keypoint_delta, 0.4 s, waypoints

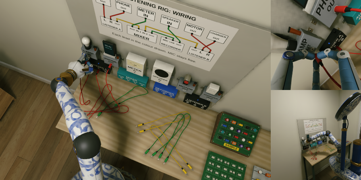R -240 1037 587, 32 52 79, -21 85 -47, 9, tips 0 -11 131, 12 5 131, -10 7 130. Base. Camera 1282, 1 93 38, 100 -1 0

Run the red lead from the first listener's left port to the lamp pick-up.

R490500480498507496502493504t500502499i485496489m511497495 B500500500
